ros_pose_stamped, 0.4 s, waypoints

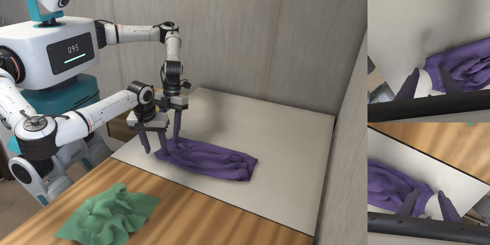R 440 0 829, 3 24 -97, -99 -15 -7, 54. L 440 104 826, 1 -24 -97, 98 -20 6, 54. Base. Camera 841 -700 1417, -33 79 -51, 92 38 -1
right_pose: {position: {x: 0.4399, y: -0.0004, z: 0.8286}, orientation: {x: -0.755, y: 0.644, z: 0.067, w: 0.101}}
right_gripper: {position: 0.0538}
left_pose: {position: {x: 0.4399, y: 0.1043, z: 0.8257}, orientation: {x: 0.771, y: 0.626, z: -0.071, w: 0.097}}
left_gripper: {position: 0.0542}
base: {forward: 0.0000, left: 0.0000, turn_left: 0.000}

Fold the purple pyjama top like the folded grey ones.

right_pose: {position: {x: 0.4399, y: -0.0004, z: 0.8146}, orientation: {x: -0.759, y: 0.640, z: 0.063, w: 0.099}}
left_pose: {position: {x: 0.4399, y: 0.1043, z: 0.8137}, orientation: {x: 0.771, y: 0.626, z: -0.071, w: 0.098}}
base: {forward: -0.0006, left: 0.0000, turn_left: 0.000}
